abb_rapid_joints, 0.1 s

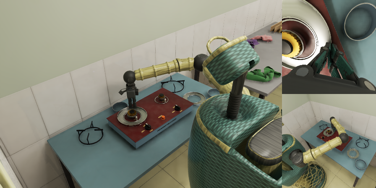R joints 95 26 80 90 -85 -83 12, 800 -6 102, 0 -1 -100, 78 -62 0, 5. Torso joints 601. Base. Camera -328 695 1080, 68 -47 -56, -60 -80 -6
MoveAbsJ [95.5,25.6,80.4,89.5,-85.1,-83.2,11.7], vmax, fine, tool0;
g_MoveTo 4.8;
Set_torso [601.5];
Set_base [0.0,0.0,0.0];

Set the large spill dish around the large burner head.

MoveAbsJ [95.4,25.8,80.5,89.8,-85.3,-82.7,11.8], vmax, fine, tool0;
g_MoveTo 14.8;
